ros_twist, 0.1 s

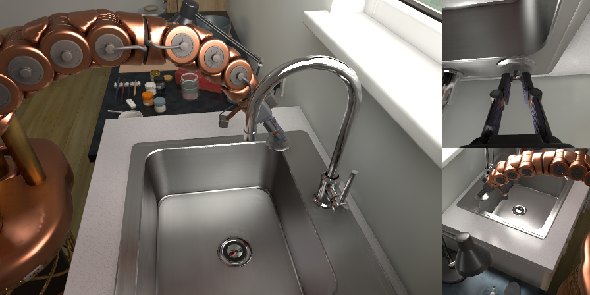R 272 750 236, 29 50 -81, -87 50 0, 19. Camera 743 253 750, -64 43 -64, 56 83 1

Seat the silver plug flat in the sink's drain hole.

twist: {linear: {x: 0.073, y: -0.219, z: -0.016}, angular: {x: 0.00, y: 0.00, z: 0.00}}
gripper: {position: 0.001}
